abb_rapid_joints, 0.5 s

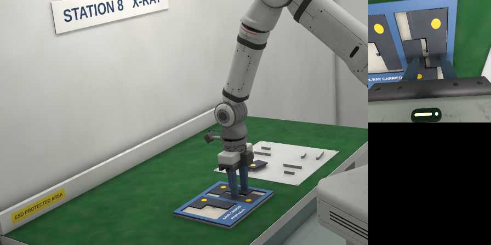R joints -26 44 113 0 25 -1, 486 205 20, -3 -2 -100, 46 -89 0, 41. Torso joints 543. Base. Camera -812 944 679, 87 -40 -29, -44 -89 -10
MoveAbsJ [-25.7,44.3,113.4,-0.1,24.6,-1.3], vmax, fine, tool0;
g_MoveTo 41.4;
Set_torso [543.4];
Set_base [0.0,0.0,0.0];

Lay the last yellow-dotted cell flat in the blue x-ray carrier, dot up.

MoveAbsJ [-22.1,42.8,110.0,-0.3,29.1,-2.5], vmax, fine, tool0;
g_MoveTo 50.3;
Set_base [0.1,0.0,0.0];
